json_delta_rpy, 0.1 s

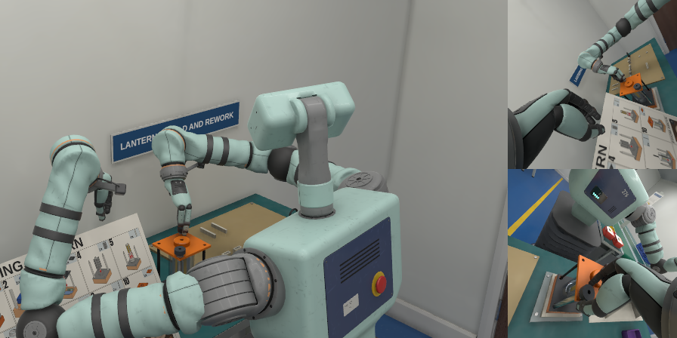R 475 -76 169, 0 0 -100, -82 57 0, 19, tips 12 17 105, 12 61 106, 6 37 59. L 426 199 323, 10 -14 -99, -58 80 -17, 9, tips 13 -29 105, 18 -50 105, 4 -50 106. Base. Camera -573 1013 957, 57 -73 -39, -78 -63 5

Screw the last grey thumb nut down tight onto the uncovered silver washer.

{"right": {"position": {"x": 0.2, "y": -0.3, "z": -0.6}, "rotation": {"roll": -0.3, "pitch": 0.0, "yaw": 12.6}, "grip": 0.22, "middle": {"middle_x": 0.0, "middle_y": -1.0, "middle_z": 0.1}}, "left": {"grip": 0.10}}
